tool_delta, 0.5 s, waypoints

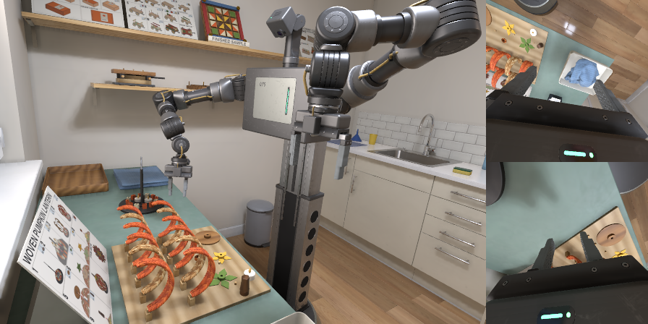R -250 452 1113, -1 98 -19, 100 1 4, 49. L 174 157 601, 0 100 0, 65 0 -76, 110. Base. Camera 598, 2 25 97, 100 -7 0

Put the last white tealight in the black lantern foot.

R371594515472491422500 L500500500500500500500 B500500500
